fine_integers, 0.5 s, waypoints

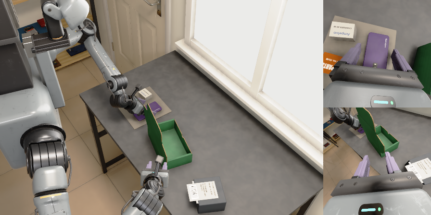R 387 -200 988, 36 77 -53, 90 -43 0, 46. L 489 248 816, 68 18 -71, 26 -97 0, 88. Base. Camera 169 -895 2111, 22 64 -74, 94 -34 -1
38696,-20002,98798,-20034,-12709,-11078,4594,48886,24844,81617,-27895,-3627,-11587,8800,0,0,0

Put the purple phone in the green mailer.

38711,-20018,98790,-20031,-12711,-11080,4594,48933,24799,80686,-27928,-3617,-11601,4800,2,7,0
